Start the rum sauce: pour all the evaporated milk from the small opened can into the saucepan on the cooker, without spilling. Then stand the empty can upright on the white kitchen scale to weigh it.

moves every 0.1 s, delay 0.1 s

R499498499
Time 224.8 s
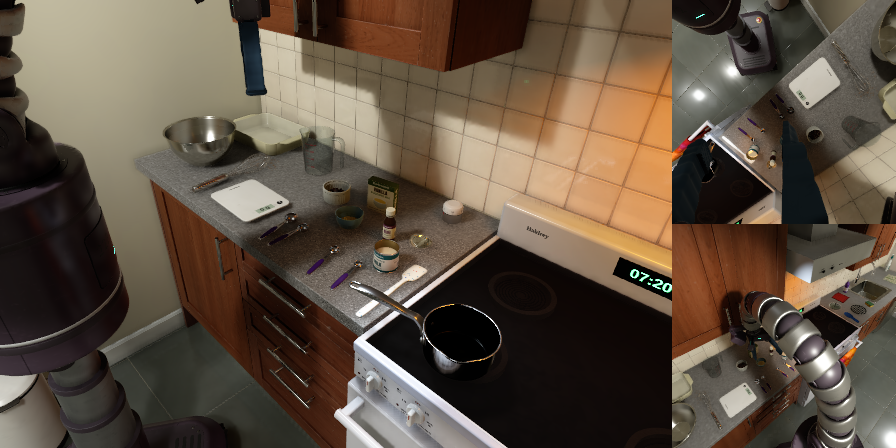C534 R453581503499600499478501598116e411472475

R501501498
R505505495500500500496
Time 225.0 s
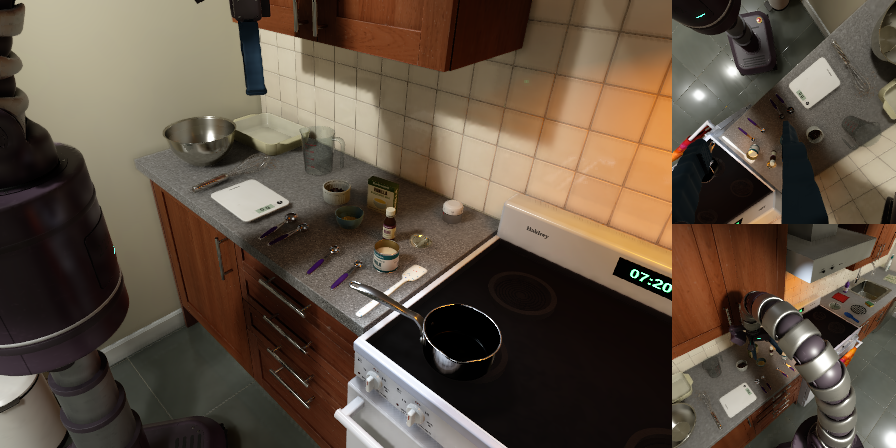C534 R454581503499600499478501598116e411472475

R512512491501500499500
R520519487501500497496
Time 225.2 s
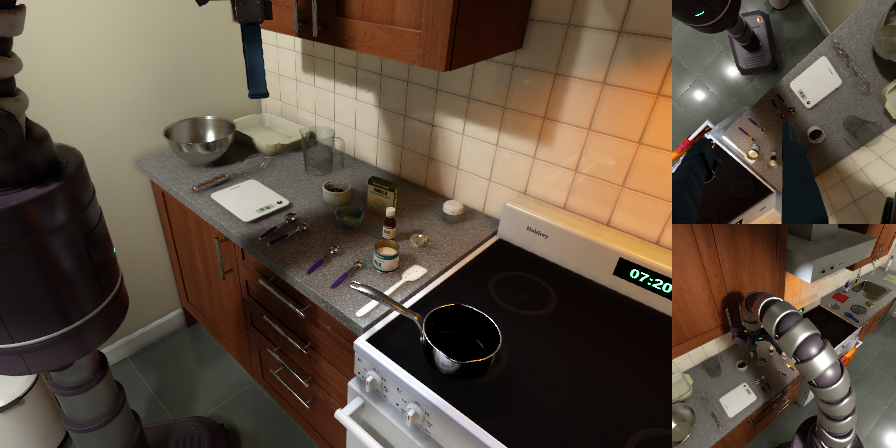C534 R455583502499600499478501598112e412473475

R527526484501500495500
R531530482502499493495
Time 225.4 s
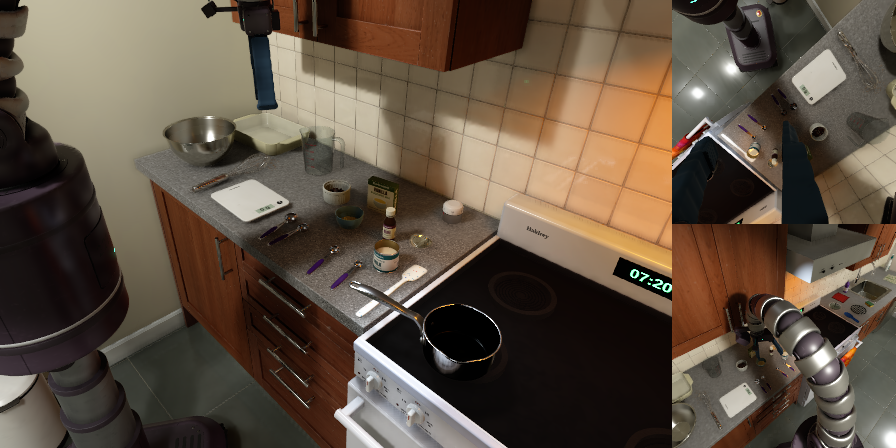C534 R460588499501600500478500598108e416475474

R534533481502499491500
R534534479502500490496
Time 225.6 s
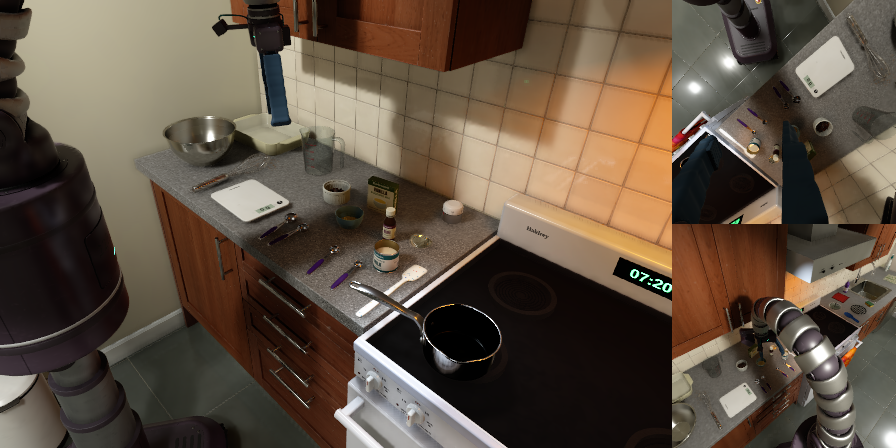C534 R468595495506600502477500597103e421479473

R535533481502500490500
R534534481502499490496
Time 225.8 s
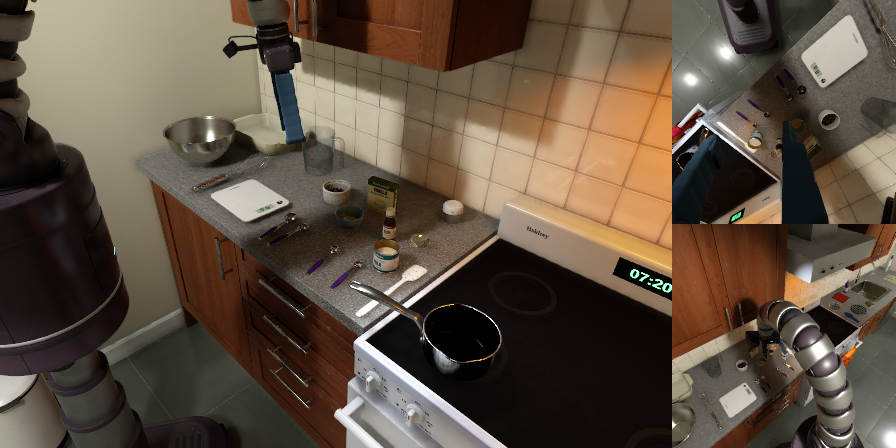C534 R475603491512599503477500597099e425483471

R534535481502499490500
R534534480502500489496
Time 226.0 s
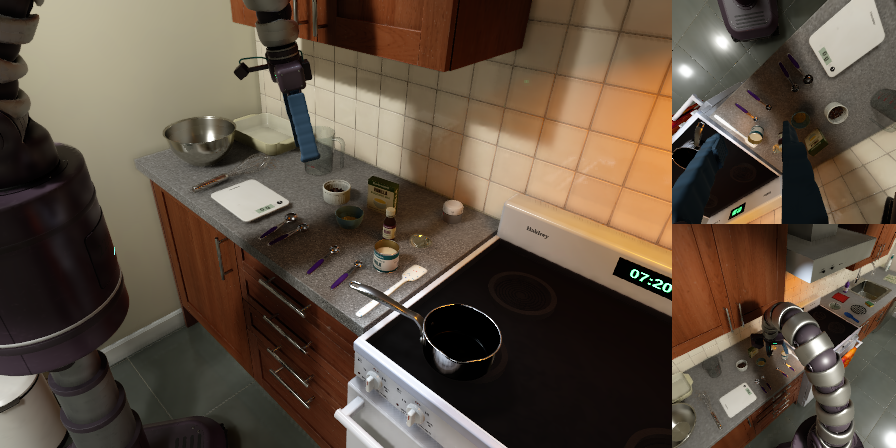C534 R483611488517598504476500597095e431488469

R534533480502500490500
R534532480502500490496
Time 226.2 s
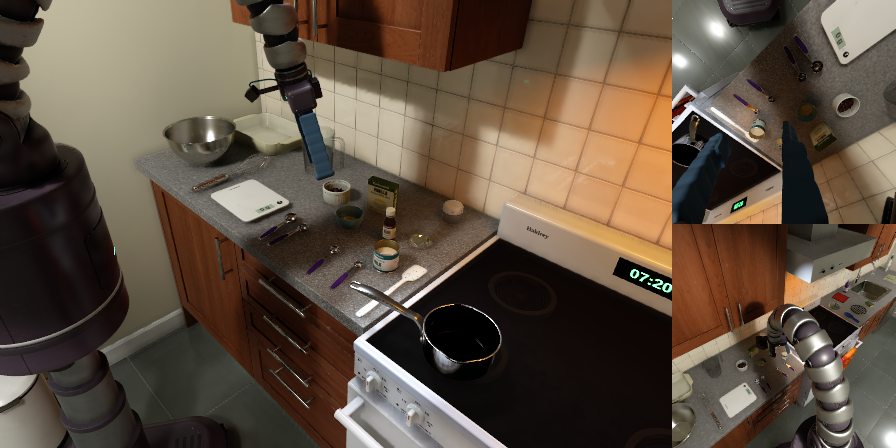C534 R490619484523597506476500597091e436494467

R535533478502500490500
R534533478502499490495
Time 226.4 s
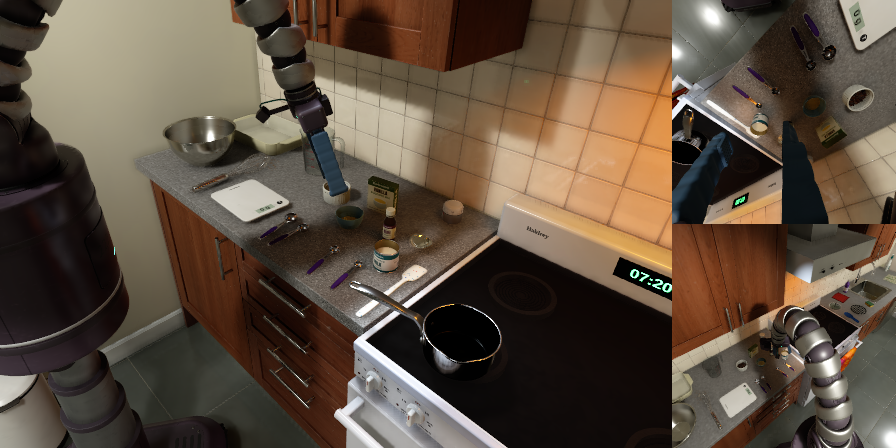C534 R498626480529595508475499597087e442500464

R534533480502499490500
R532532483502500490500
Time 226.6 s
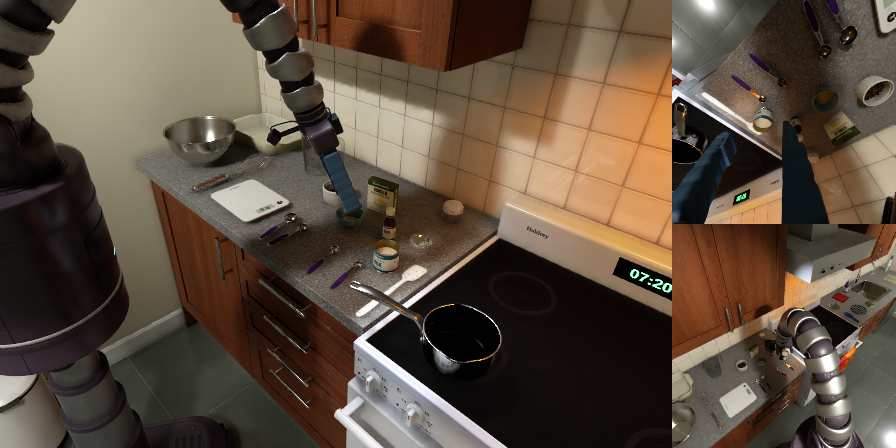C534 R506634476534593510474499597082e449507460

R526532487501500493500
R521527492501500495500
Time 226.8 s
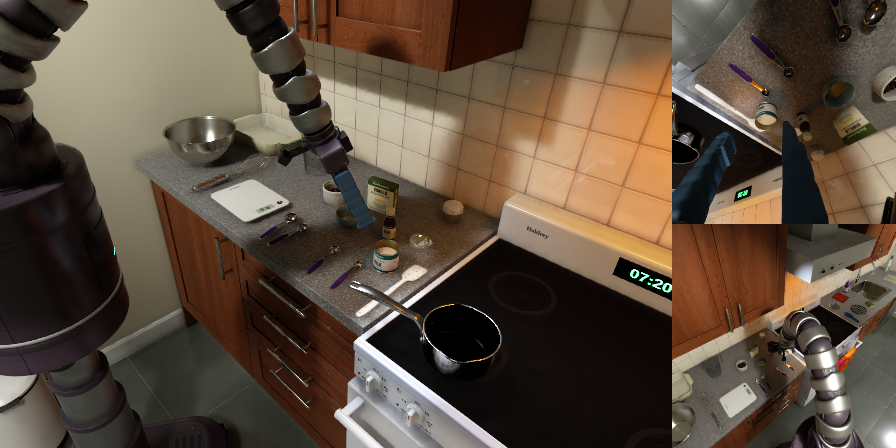C534 R513642472539591511474499597082e454515457

R514521497
R508511500
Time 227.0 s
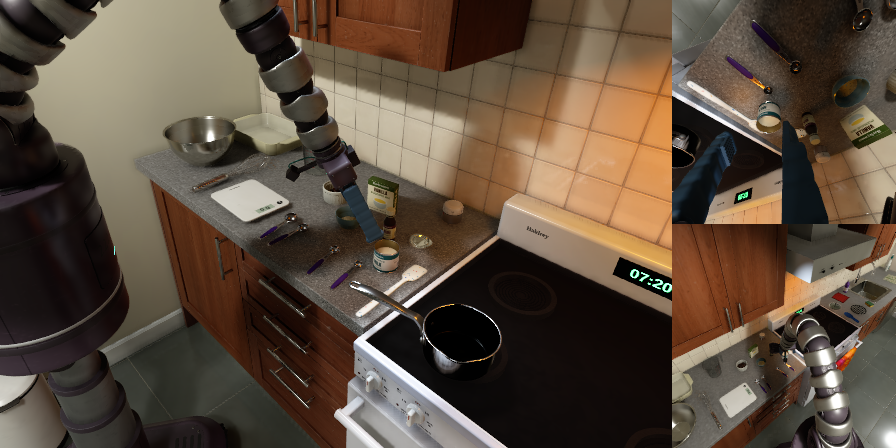C534 R517648471541591512474499597082e459522455

R503505500
hold
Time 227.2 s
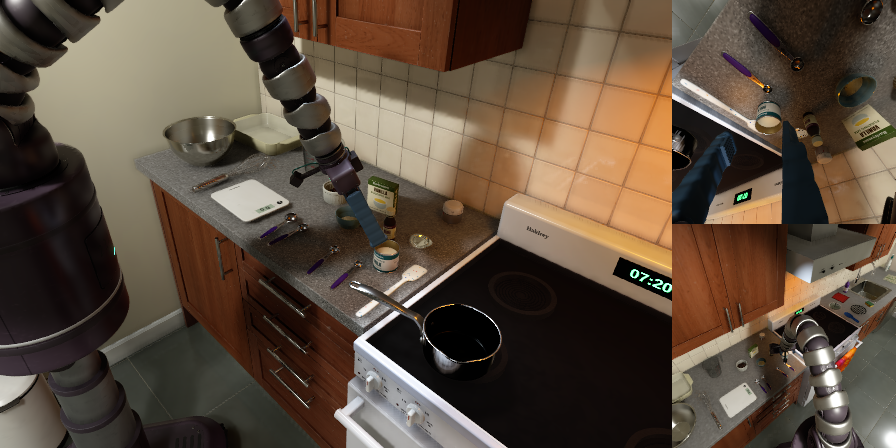C534 R518650471542590512474499597082e461525455

R500499500
hold
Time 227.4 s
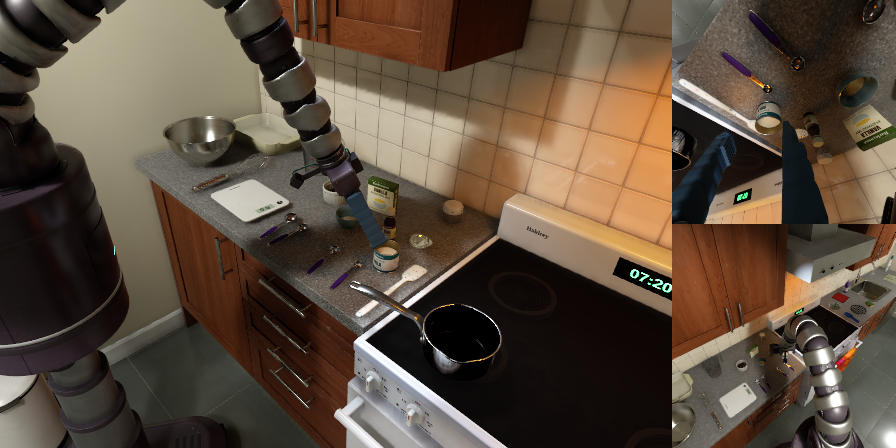C534 R519651471542590512474500597082e461526455

hold
hold
R498498499
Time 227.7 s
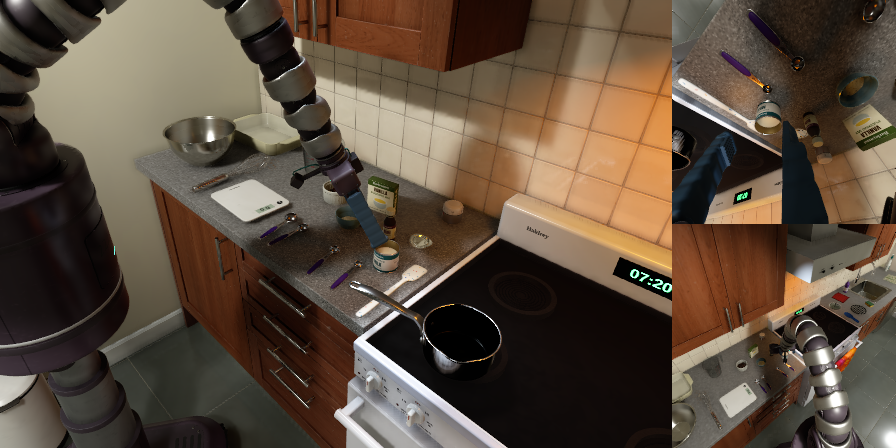C534 R519651472542590512474500597082e461526455

R498497499
hold
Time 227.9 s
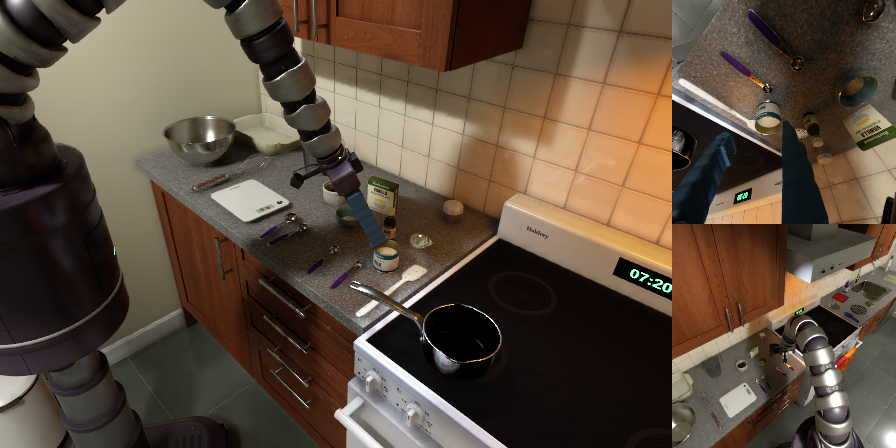C534 R519651471542590512474500597082e461526455

hold
hold
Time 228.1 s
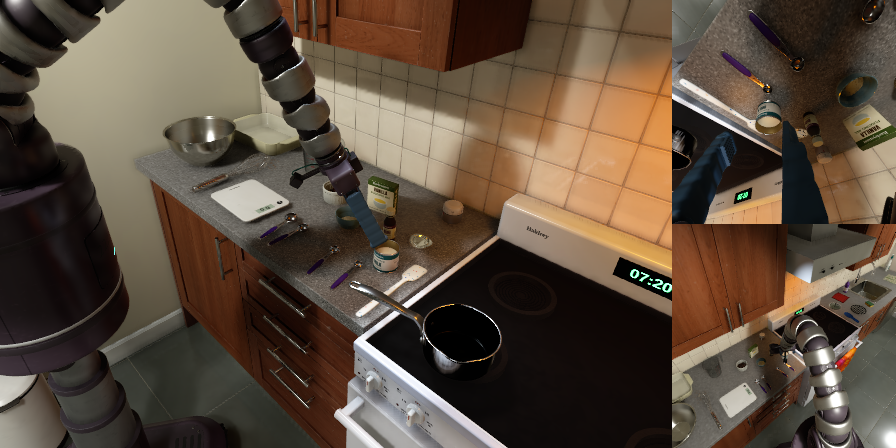C534 R518651471542590512474500597082e460525455

R501503500
R504509501
R509519503
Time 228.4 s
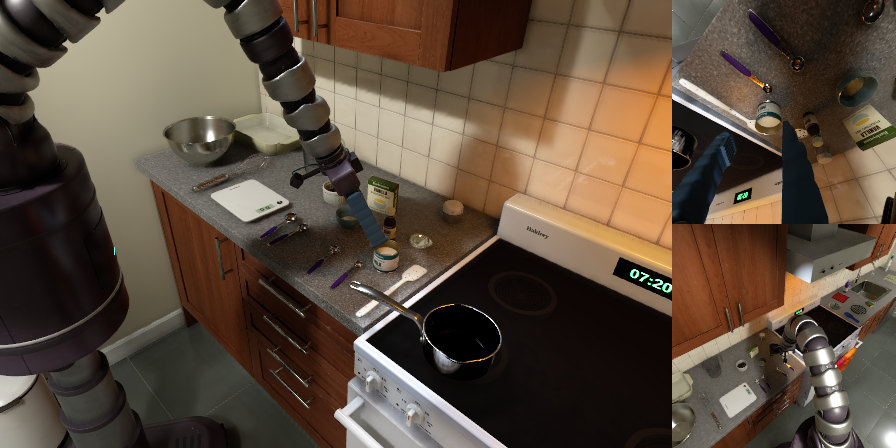C534 R519651471542590512474500597082e461526455

R513526504
R514530503
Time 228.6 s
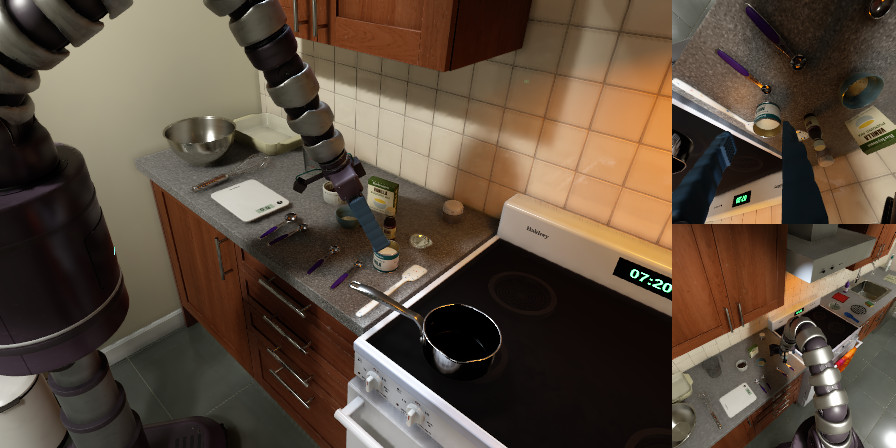C534 R521655472542590511474500597082e463530456

R515529501500500499500
R513525499
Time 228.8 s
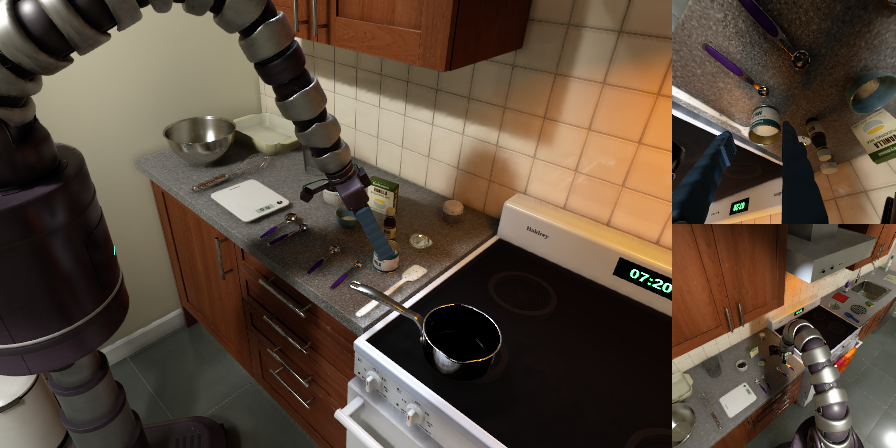C534 R524662473541590511474500597082e466537457

R510519500501500499490
R507511499
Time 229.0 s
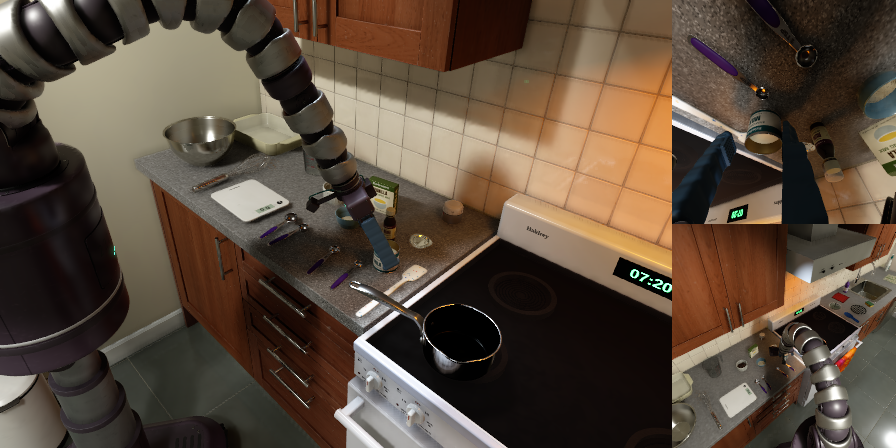C534 R527669473541590511474500597082e467544457

R504505499e498512494
R501501500500500499500
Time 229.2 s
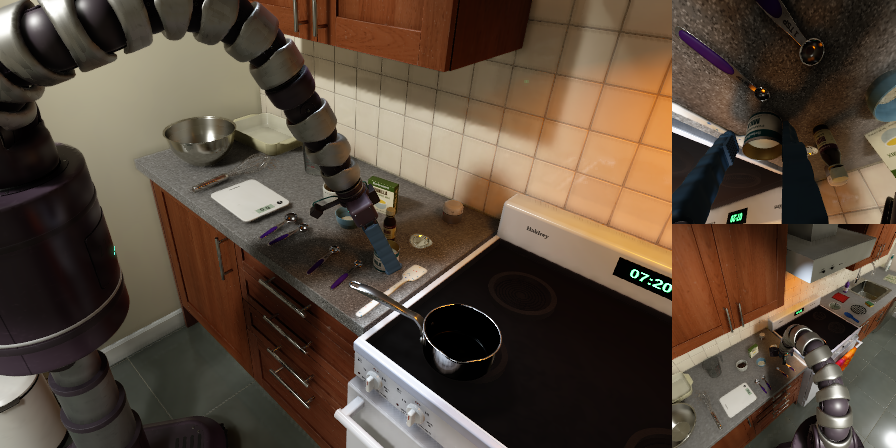C534 R529671473542590511474500597072e468548456

R499500500500500499460
R499500501500500500460
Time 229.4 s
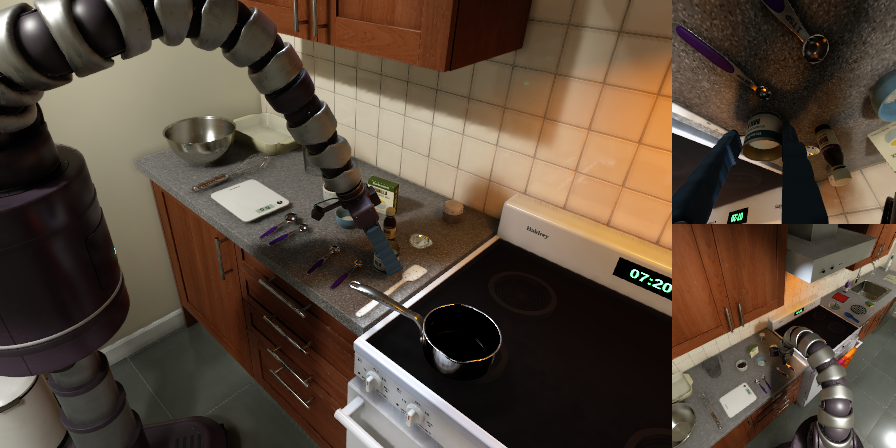C534 R529672473542590511474500597072e467549456

R499500500500500500460
R499500500500500500490
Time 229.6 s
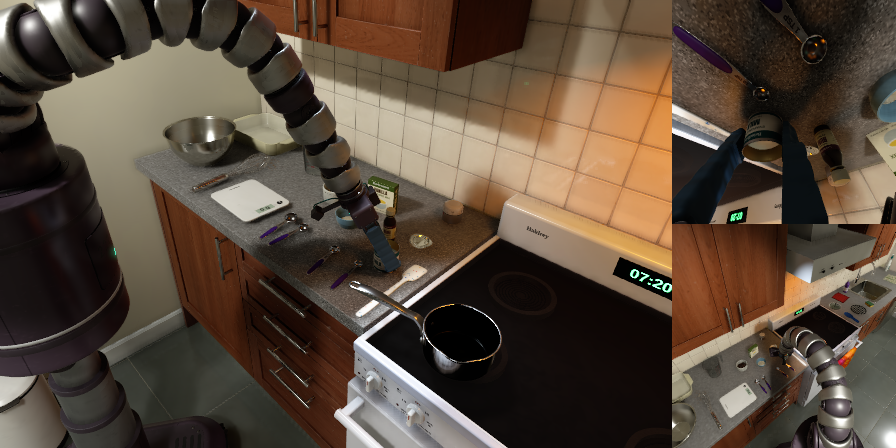C534 R529672473542590511474500597060e467549456

R499500499500500500490
R499500499500500500490
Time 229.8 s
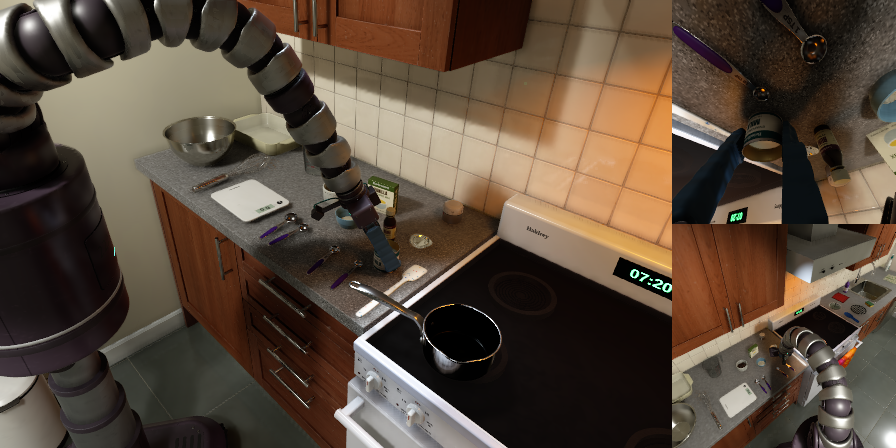C534 R529672473542590511475500597059e467549456

hold
hold
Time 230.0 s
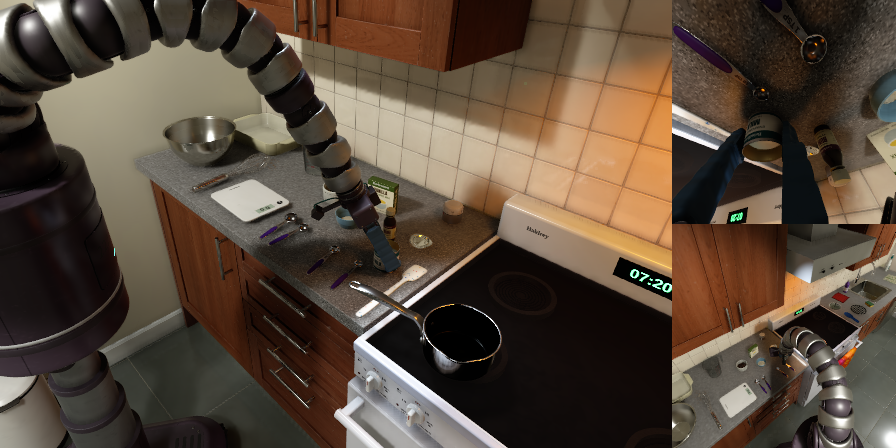C534 R529672473542590511475500597059e467549456

hold
hold
